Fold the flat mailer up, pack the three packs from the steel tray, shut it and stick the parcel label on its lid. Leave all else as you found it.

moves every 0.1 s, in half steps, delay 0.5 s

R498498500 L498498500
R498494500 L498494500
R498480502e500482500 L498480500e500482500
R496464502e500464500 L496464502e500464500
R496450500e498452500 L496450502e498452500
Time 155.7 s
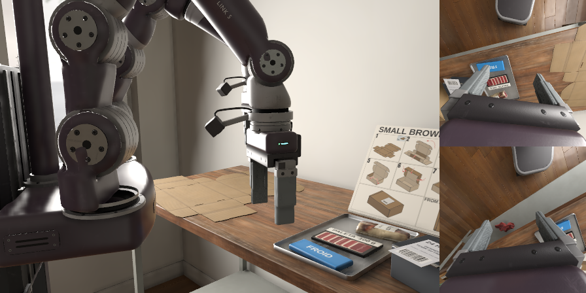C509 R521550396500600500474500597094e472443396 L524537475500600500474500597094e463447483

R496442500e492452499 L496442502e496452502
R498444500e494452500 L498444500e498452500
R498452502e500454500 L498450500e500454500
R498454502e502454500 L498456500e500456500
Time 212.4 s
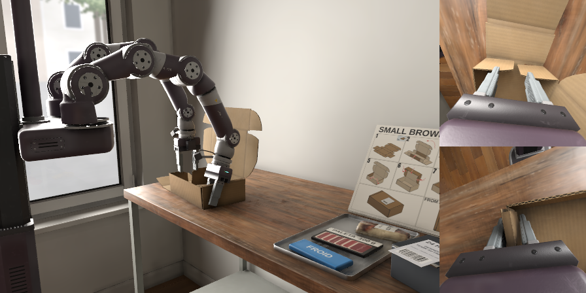C509 R489598553470592476448505585030e475488544 L467583615500600500587500549056e432467604

hold
hold
hold
R499502497
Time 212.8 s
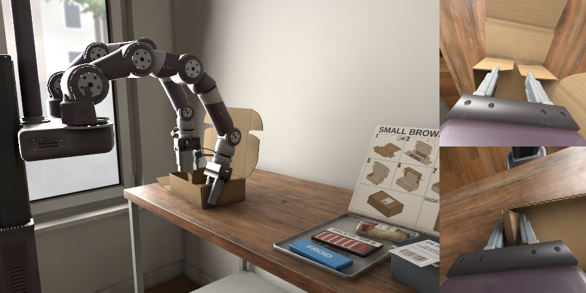C509 R488596553467592479448501585030e476487543 L468583615501600501587499549057e432467604

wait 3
R503500499496500499492
R504502495491502495500
R505502493489502494500
R504504495491500495500
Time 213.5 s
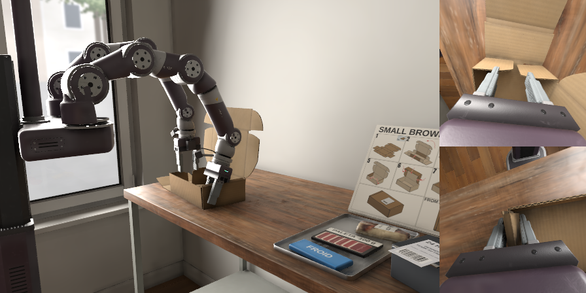C509 R488596553467592479448501585030e476487543 L468583615501600501587499549057e432467604

R502510494494500500500
R499514496
R499518496497500503500
R498522493496500505500
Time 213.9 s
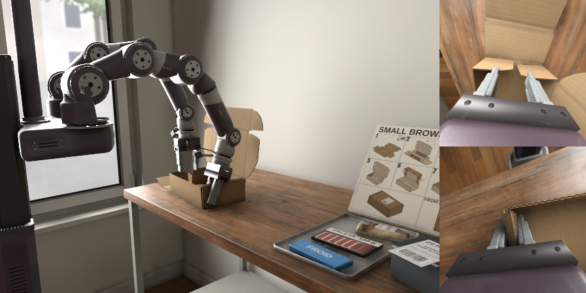C509 R489596552469592476449505586022e475487544 L468583615501600501587499549057e432467604

R498526493494500506500
R496528492493500508500
R494532492492500512500
R493534491
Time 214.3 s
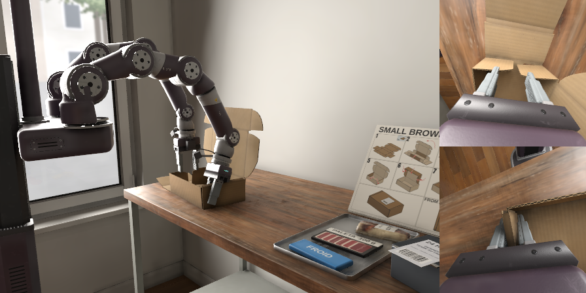C509 R489597552470592474449508586022e475488544 L468583615501600501587499549057e432467604

hold
R493532489
R491530488
hold
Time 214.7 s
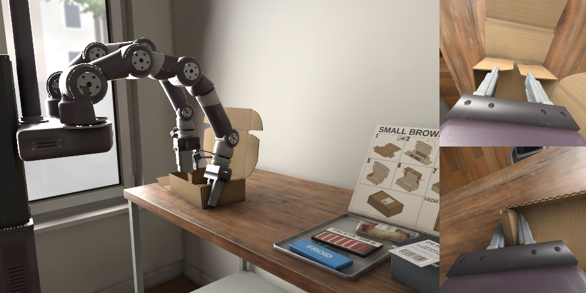C509 R489598553472593475449508586022e475489544 L467583615501600501587499549057e433467604

hold
hold
hold
hold
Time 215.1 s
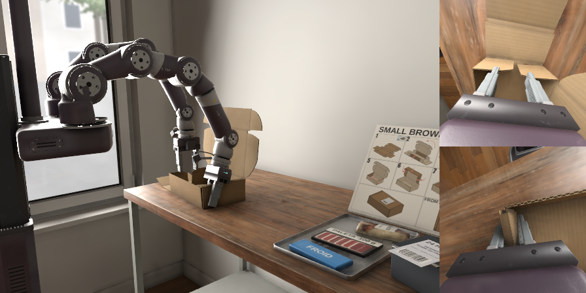C509 R489599553473593476449507586022e475489544 L467583615501600500587499549057e433467604

hold
hold
R489526488487500519478
R491526490491500520500
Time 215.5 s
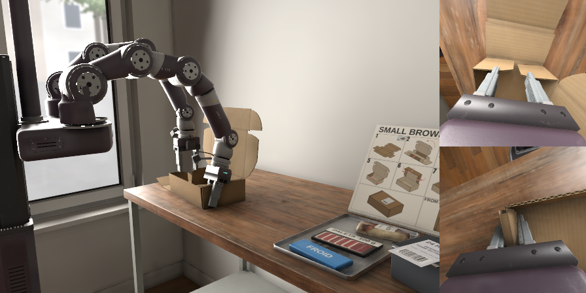C509 R489599553474593476449508586022e475489544 L467583615500600500587499549056e433467604

R490524492493500521500
R490522492493500519500
R490520492493502519500
R489518494493502519500
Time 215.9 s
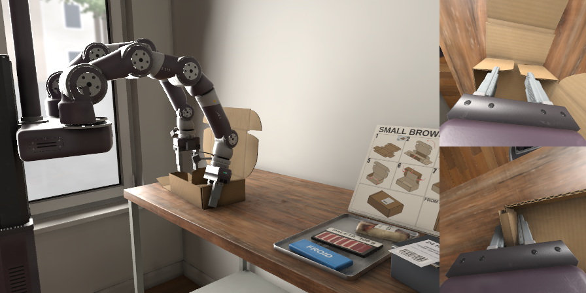C509 R490599553474593476450508586022e475489544 L467583615500600500587500549056e433467604

R489516494494502517500 L501512498
R489514494 L498494499500498500500
L494474506500492500460
L481472525501470498460
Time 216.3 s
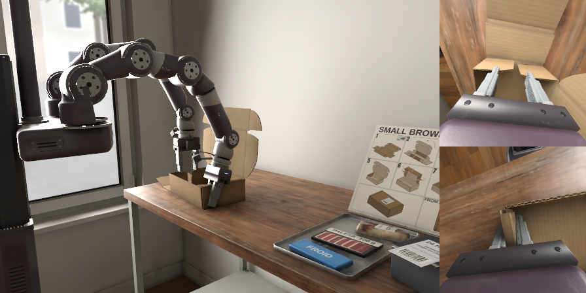C509 R489599554471594481448502585017e475488543 L467583616500600500587500549056e433467604

L468482544501448498460
L455498554500434500500
R487516493492502516500 L452504557499428502500
L454504558500426500500
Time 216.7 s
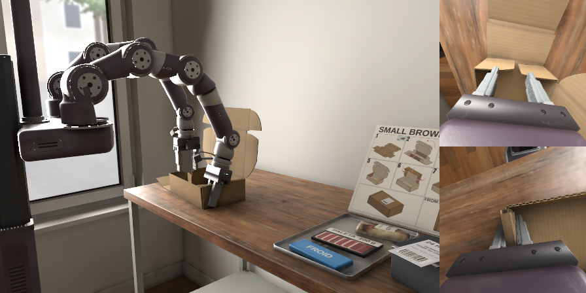C509 R489599554470594482448500585017e476488543 L467582615500600500587500550056e432466604

L452504557500428500500
L450508557502428501500
L448512556501428503500
L445516553501428503500
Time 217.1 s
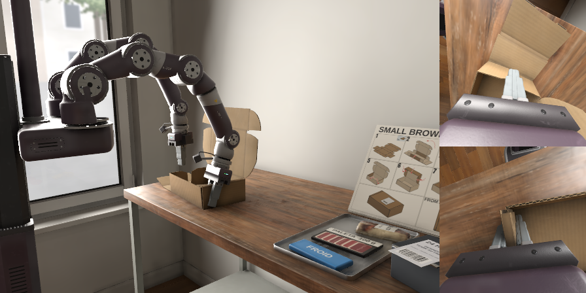C509 R489599554471594482448500585017e476487543 L459578625500600500562500579000e428462609

L445520553500428500500
L446524551500430500500
R488514492 L449530548500436500500
L460554530494456498500
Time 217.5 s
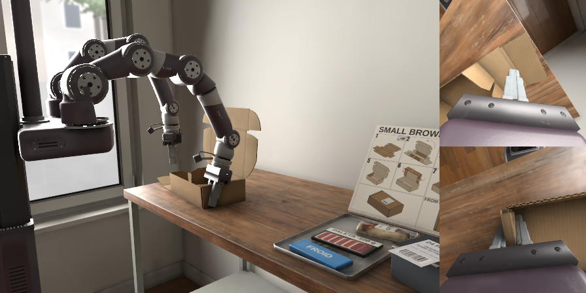C509 R489599554471594483448500586017e476487543 L449580637501600500513500599000e422461618

L473574511489476496500
L487556502491492495500
hold
hold
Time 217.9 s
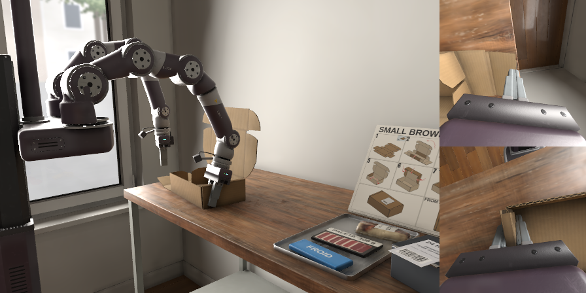C509 R489599554471594483448500586017e476487543 L437584648501600500463501593000e416463627

hold
hold
L503500499
hold
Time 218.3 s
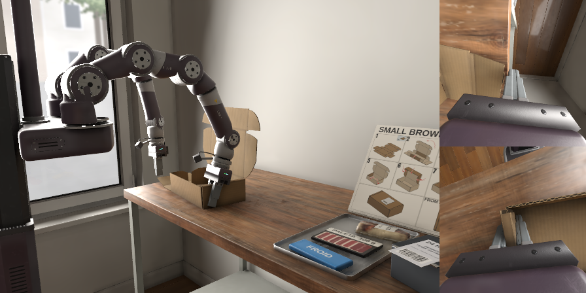C509 R489599554471594483449500586017e476487542 L432595651504600494448507585000e413473635

hold
L503500497
hold
hold
